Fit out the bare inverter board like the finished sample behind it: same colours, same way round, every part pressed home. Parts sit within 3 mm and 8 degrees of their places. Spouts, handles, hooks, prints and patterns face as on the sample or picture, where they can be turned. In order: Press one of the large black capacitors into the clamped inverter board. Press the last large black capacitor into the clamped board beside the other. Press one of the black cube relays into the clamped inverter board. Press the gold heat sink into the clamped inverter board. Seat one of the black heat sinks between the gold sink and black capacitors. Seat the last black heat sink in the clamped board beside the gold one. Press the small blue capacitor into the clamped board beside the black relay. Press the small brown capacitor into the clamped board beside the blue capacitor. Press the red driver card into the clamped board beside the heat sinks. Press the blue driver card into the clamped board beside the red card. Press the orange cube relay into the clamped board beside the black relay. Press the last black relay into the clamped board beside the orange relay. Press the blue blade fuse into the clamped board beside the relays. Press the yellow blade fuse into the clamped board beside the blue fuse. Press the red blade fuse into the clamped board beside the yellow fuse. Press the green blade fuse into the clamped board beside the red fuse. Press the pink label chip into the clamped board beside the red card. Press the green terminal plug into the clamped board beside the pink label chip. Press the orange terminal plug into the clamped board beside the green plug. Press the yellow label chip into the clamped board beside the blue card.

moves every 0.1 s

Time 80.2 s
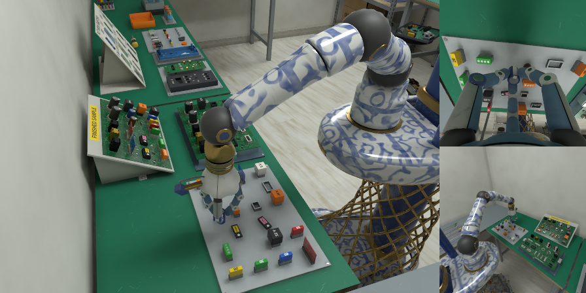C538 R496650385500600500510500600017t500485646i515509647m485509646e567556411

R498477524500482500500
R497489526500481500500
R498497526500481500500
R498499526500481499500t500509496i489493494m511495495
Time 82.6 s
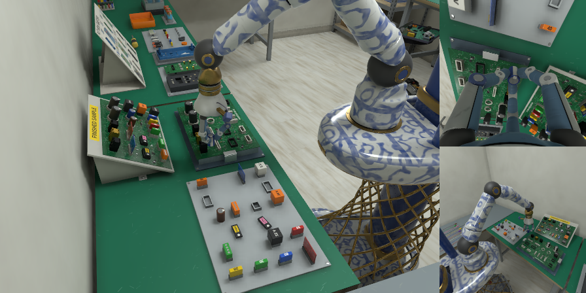C538 R490644451500600500400500494016t500486646i515509646m485509646e558537451

R497499526500481500500
R497499526500481500500
R498500526500480500500
R498500526501480500500
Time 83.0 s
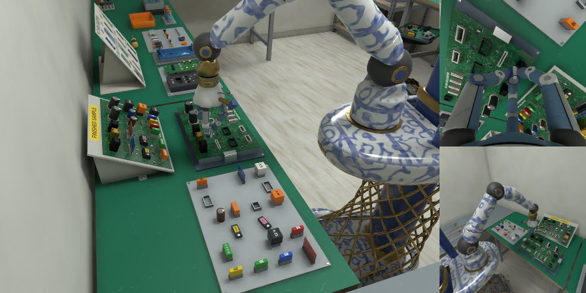C538 R489644462500600500406500466016t500486646i515509646m485509646e557537459

R498500526501481500500
R498500526500481500500
R498500527500480500500
R498499527500480500500
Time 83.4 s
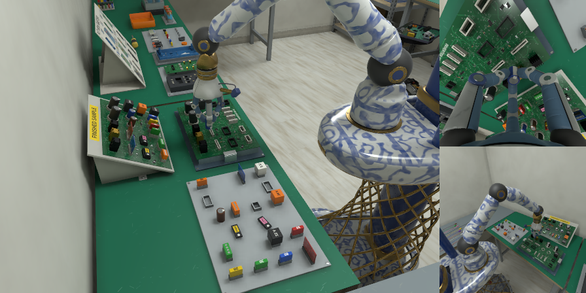C538 R488644474500600500420500440016t500486646i515509646m485509646e555538466

R498499526500480500500
R498500526500481500500
R498500526500481500500
R498500527501480501500
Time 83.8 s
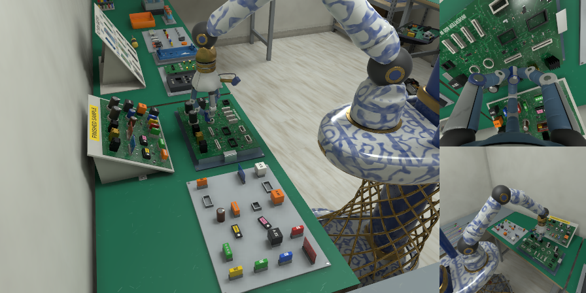C538 R487644485500600500440500420016t500486646i515509646m485509646e554539473

R498500527501480501500
R498500526500481500500
R498500526500481500500
R498500526500480500500e498506513
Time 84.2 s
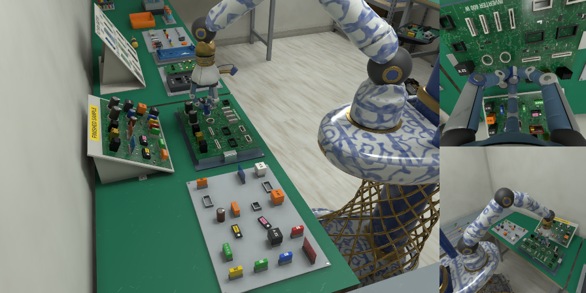C538 R486644496500600500466500406016t500486646i515509646m485509646e554541481

R498501526501480500500
R498504526501481500500
R498509524500483500500
R498514520500485501500t500509496m513494493
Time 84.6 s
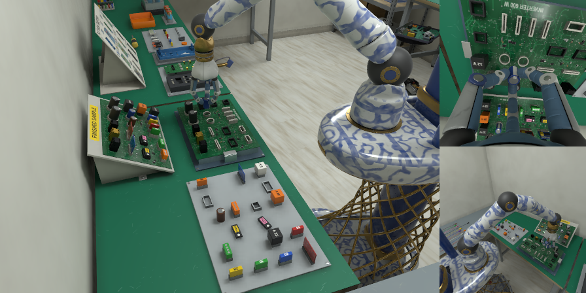C538 R485646507500600500493500400016t500486646i515509646m485509646e552545487

R499518514500489501500
R499517509500494500500
R500512504500497500500
R500507501
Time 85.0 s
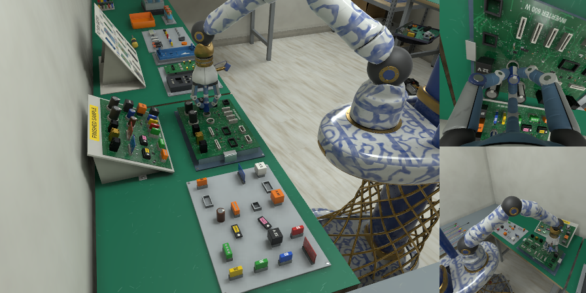C538 R484653511500600500505500400016t500486646i515508646m485509646e550549490

hold
hold
hold
R501502501
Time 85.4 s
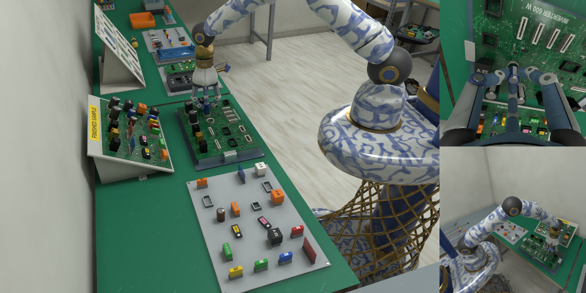C538 R484654511500600500505500400016t500486646i515508646m485509646e550549491

R501504501500500499500
R500503501
R500502500
R500504500
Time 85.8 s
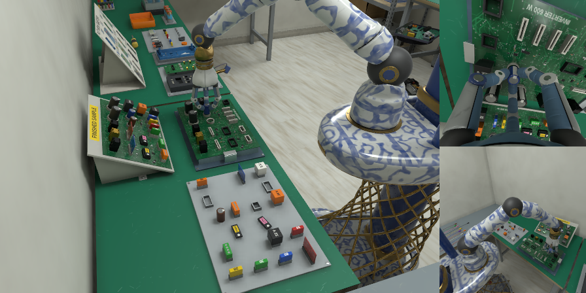C538 R484655511501600500505500400016t500486646i515508646m485509646e549550491

R500506500
R500505500i487493493m512494494
hold
hold
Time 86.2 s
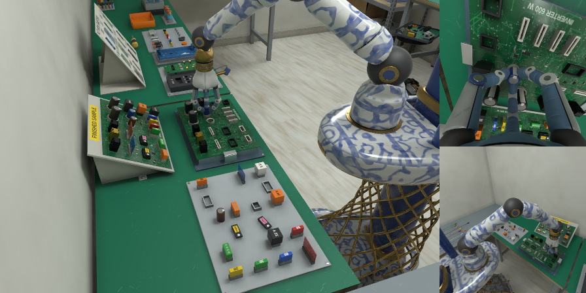C538 R484657511501600500505500400016t500486646i515508646m485509646e549551491

hold
R500500500t500505498i493496497m506497497
R500501500t500499500i499500500m501500500
Ri501500500m499500500
Rt500498500i501501500m499501500
Rt500498500i502501500m499501500
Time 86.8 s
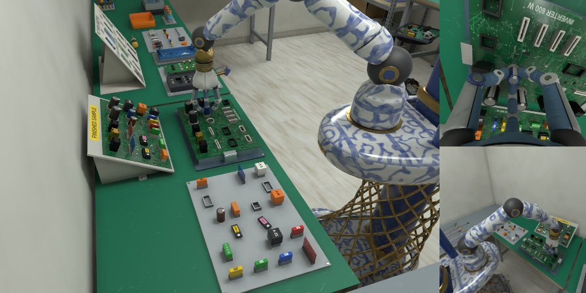C538 R484657511501600500505500400021t500483647i516510647m483509646e549551491

R500499500t500497500i502501500m498502500
R500493500t500495500i504502500m496503500
R500486500t500497500i501501500m498501500
R501485500500500501500m500500501
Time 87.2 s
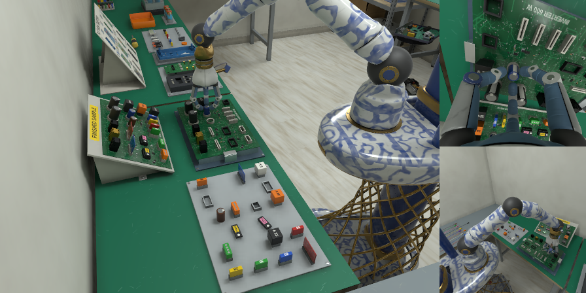C538 R484653511501600500505500400028t500479647i519511647m480512646e550549491

R501487499t500504500i497498500m502499500
Rt500505500i495497500m504497500
R499499499t500505500m505497500
R499502500t500505500i495497500
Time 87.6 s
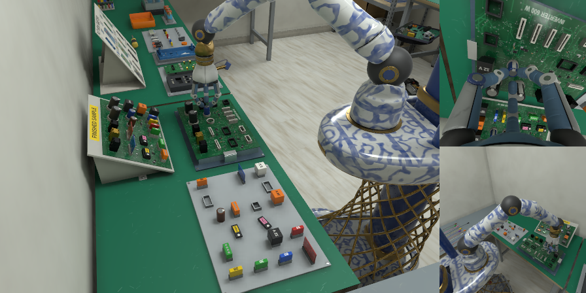C538 R484651511500600500505500400018t500484647i514508647m484509647e551548490

Rt500505500i495497500m504497500
R501501500t500505500i495497500m505497500
R500501500t500505500i495497500m505497500
R500501500t500505500i495497500m505497500
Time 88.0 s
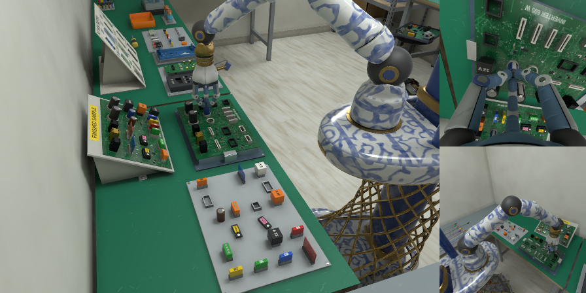C538 R484652511500600500505500400005t500491647i509505647m489506647e551548490

R500502500t500506500i495497500m505497500
R500505500i495497500m505497500
R500508500t500502499i498498499m504498499
R500511500t500506497i493496496m507496496
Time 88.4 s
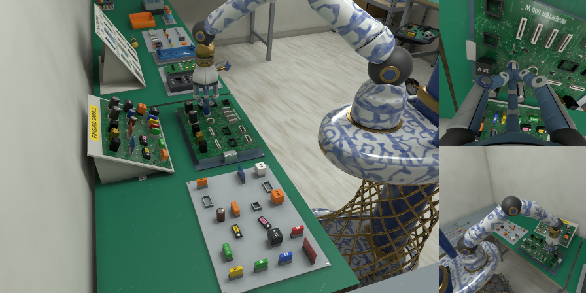C538 R484652511499600500505500400000t500493648i507504648m492504648e551548491

R500515500t500510495i488493493m511494493
R500515500t500512494i486492492m513493492
hold
hold
R500509499
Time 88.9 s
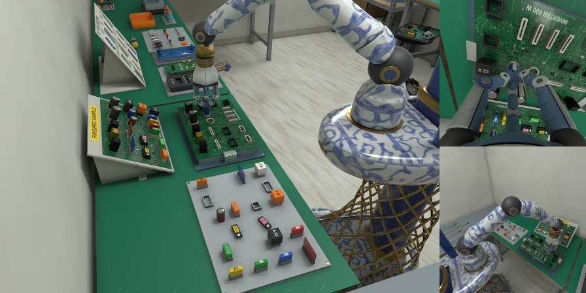C538 R484653511499600500505500400000t500494647i506504647m494504647e550549491

R500502499t500510495
R500490497t500503497i494495495m506496495
R501478493500502500500t500491499i506503499m494503499
R502477483500506500500t500483500i514507500m487508500
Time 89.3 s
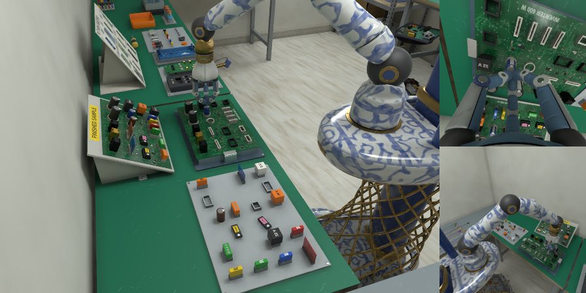C538 R485647509500600500503500400004t500490646i508505646m491505645e552546489

R503486471500509500500t500484501i514508501m487508501
R503494458500512500500
R504497449499515500500i505503500
R505499444499517500500
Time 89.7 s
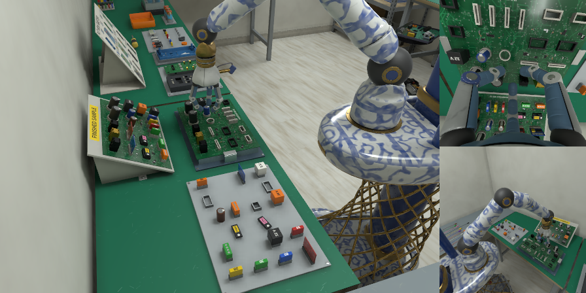C538 R486645491499600500484500401031t500476647i520512647m480512647e555541480

R505500443500518499500
R505500443500517499500
R505500443499517500500
R506500443499517500500
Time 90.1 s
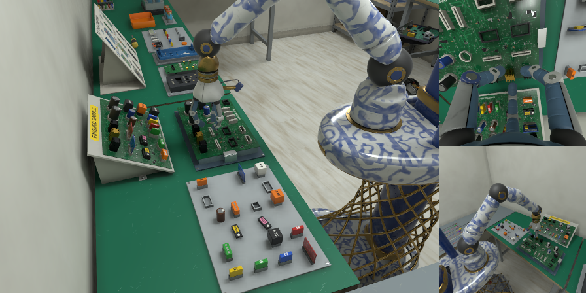C538 R489645467500600500459500409032t500476647i521512646m480512647e556537468

R506500443499517500500
R505500443500517500500
R505500444500518499500
R505500443499518499500
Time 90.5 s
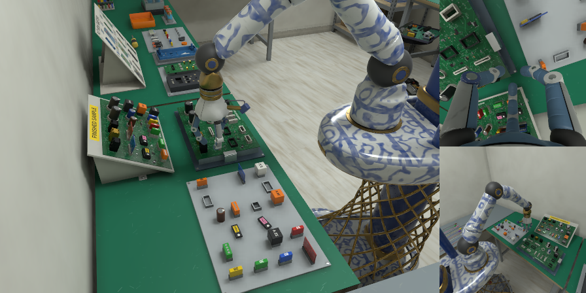C538 R491645442500600501437501422032t500476647i521512646m480512647e558537455

R505500443499517500500
R505500443499517500500
R506501443500517500500
R505504443500517500500e502510466
